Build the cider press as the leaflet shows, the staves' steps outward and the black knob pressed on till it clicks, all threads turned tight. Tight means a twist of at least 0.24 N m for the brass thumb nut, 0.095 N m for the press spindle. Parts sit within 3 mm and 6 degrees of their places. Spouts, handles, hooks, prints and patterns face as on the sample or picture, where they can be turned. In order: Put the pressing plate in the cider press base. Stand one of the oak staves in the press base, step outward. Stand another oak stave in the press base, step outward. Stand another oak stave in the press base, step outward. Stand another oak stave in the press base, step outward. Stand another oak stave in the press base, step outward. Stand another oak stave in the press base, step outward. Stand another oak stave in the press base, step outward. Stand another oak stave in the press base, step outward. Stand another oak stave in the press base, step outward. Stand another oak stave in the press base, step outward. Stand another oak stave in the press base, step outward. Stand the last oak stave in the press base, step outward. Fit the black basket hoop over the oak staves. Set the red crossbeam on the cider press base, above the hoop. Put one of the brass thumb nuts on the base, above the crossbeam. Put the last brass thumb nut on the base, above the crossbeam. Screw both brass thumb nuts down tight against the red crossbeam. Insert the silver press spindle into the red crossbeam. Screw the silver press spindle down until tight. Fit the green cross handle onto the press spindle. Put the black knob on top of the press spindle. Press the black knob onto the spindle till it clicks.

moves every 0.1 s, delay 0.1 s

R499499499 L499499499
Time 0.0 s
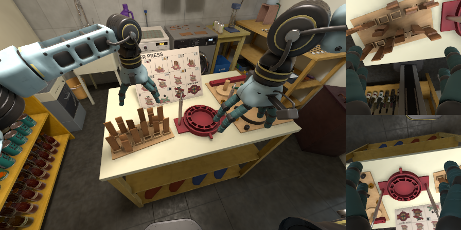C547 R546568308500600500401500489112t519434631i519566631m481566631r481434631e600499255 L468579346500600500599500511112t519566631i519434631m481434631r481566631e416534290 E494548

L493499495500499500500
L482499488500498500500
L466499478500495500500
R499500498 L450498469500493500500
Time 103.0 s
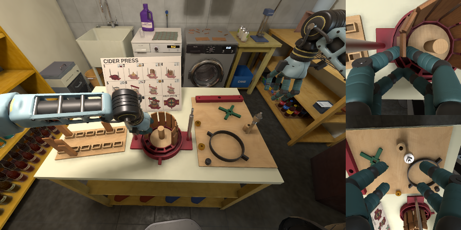C547 R598578353499600500495500400044t519470631i519530631m481530631r481470631e612548281 L468608332500593537600501498002t519508631i519490631m481495630r481505630e399543283 E494548

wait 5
L498504499
L498509499
L499513498
L499512498
L499509498
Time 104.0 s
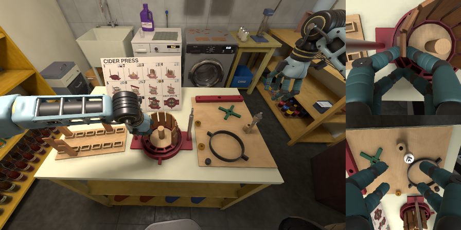C547 R598578353499600500495500400044t519470631i519530631m481530631r481470631e612548281 L468610332500593537600501498002t519508631i519490631m481495630r481505630e399544283 E494548

Lt500487494i500519491m500516491r500484491
Lt500496498i500507497m500506497r500494497
L499501499t500501500i500499500m500499500r500501500
Lt500503500i500497500m500497500r500503500
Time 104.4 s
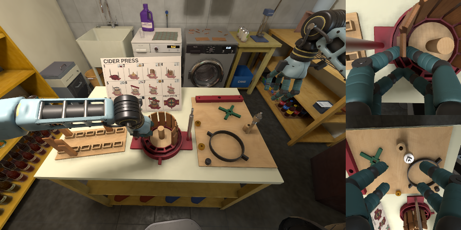C547 R598578353499600500495500400044t519470631i519530631m481530631r481470631e611548281 L468612332500593537600501498003t519509631i519490631m481494630r481505630e399545283 E494548

Lt500505500i500495500m500495500r500505500
Lt500506500i500495500m500494500r500507500
Lt500504500i500497500
Li500500499m500496501r500505501
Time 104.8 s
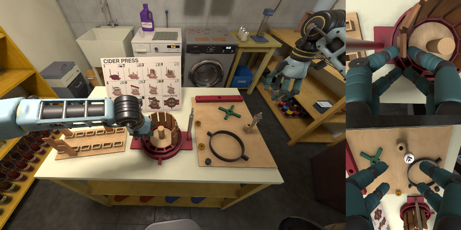C547 R598578353499600499495499400044t519470631i519530631m481530631r481470631e611548281 L468613332500593537600501498012t519514631i519485631m481489630r481510631e399545283 E494548

L499497499t500502500i500498500m500495501r500505501
L499487499t500502500i500498500r500504500
L499473499
L496454497500499499500m500498500
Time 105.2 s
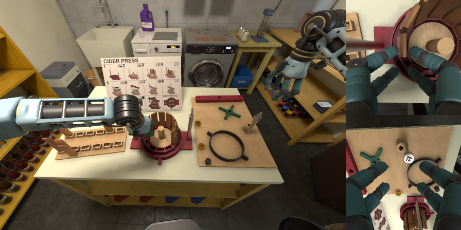C547 R598578353499600500495500400044t519470631i519530631m481530631r481470631e612548281 L468612332500593537600501498017t519517631i519483631m481484631r481516631e399545283 E494548

L490442494499496498500r500501500
L472449484497488495500e476480476
L452467474495479492500e463489462
L434488473493470490500
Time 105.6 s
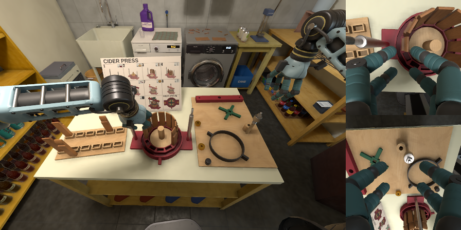C547 R598578353499600499495499400044t519470631i519530631m481530631r481470631e611548281 L465596330500593536600499502019t519517631i519482631m481483631r481517631e395539279 E494548

L424501479492464489500
L420509492490461489500
L419512503490459489500
L420514512490458490500
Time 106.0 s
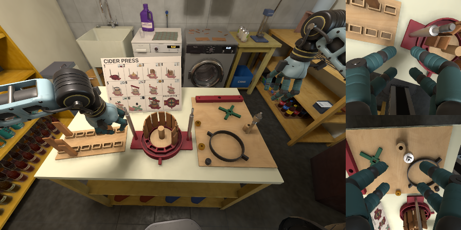C547 R598578353499600500495500400044t519470631i519530631m481530631r481470631e612548282 L443594324500596529592488538019t519517631i519482631m481482631r481517631e381540263 E494548

L420513517490458491500
L420513520490458493500
L420513523491458494500e499502498
L421513525491458495500
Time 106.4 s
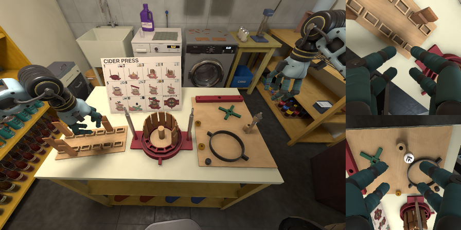C547 R598578353499600500495500400044t519470631i519530631m481530631r481470631e612548281 L418598329501598517563486576019t519517631i519482631m481482631r481517631e376544254 E494548

L422513527491458496500
L424513527491458498500
L428512526492460499500
L440510521494467500500
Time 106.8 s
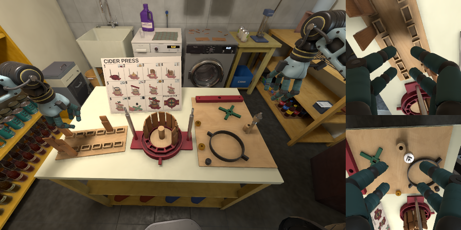C547 R598578353500600500495500400044t519470631i519530631m481530631r481470631e612548281 L392602338501600507521493598019t519517631i519482631m481482631r481517631e378545258 E494548

L454507516495475501500
L472505509497485501500
L486502503499492502500
L495501500
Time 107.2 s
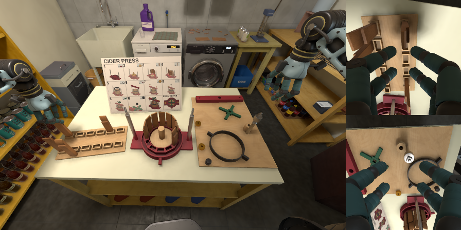C547 R598578352500600500495500400044t519470631i519530631m481530631r481470631e612548281 L376605344501600500489501599019t519517631i519482631m481482631r481517631e384546267 E494548

hold
hold
L500500499500500500500
hold
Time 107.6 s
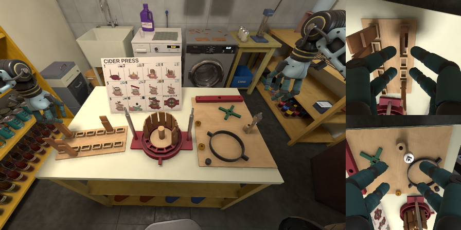C547 R598578353499600500495500400044t519470631i519530631m481530631r481470631e612548281 L374605344500600500487500599019t519517631i519482631m481482631r481517631e384546268 E494548

hold
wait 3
L501499498
hold
hold
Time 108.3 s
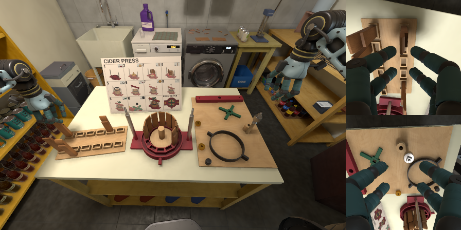C547 R598578353499600500495500400044t519470631i519530631m481530631r481470631e612548281 L375605344500600500487500599019t519517631i519482631m481482631r481517631e384546268 E494548

hold
L500508498
L500516498t500495500i500505500m500506500r500495500
L500523498
L500522499t500495500i500505500m500506500r500495500
